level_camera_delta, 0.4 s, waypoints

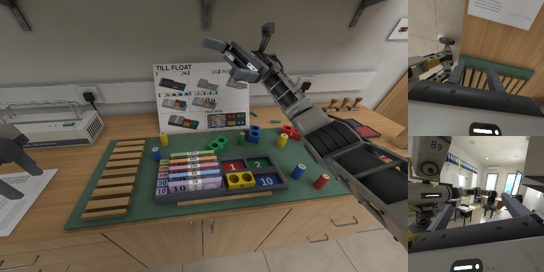R 40 77 359, -72 -27 -64, -54 -35 76, 110. L -399 290 183, 0 100 0, -12 0 99, 48. Base. Camera 435, 0 65 76, 100 0 0

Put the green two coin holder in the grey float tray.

R453535489572511508500 L500500500 B500500500
